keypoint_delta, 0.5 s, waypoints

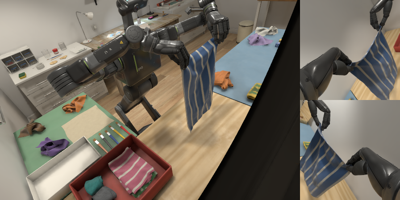R 77 362 628, 41 91 -8, 89 -42 -17, 0, tips 14 41 125, 21 51 126, 4 50 126, -13 47 122, -27 49 109. L 251 361 790, 5 90 -42, -11 43 90, 0, tips 13 -41 125, 19 -52 126, 4 -50 126, -12 -47 122, -27 -49 109. Base. Camera 1619, -11 64 76, 99 17 0

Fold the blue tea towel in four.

R500500500499500500499500500t504522491i498487494m501494497r500500500l500500500 L499500499500502504501498496t504477490i501515494m501508495r500500500l500500500 B500500500
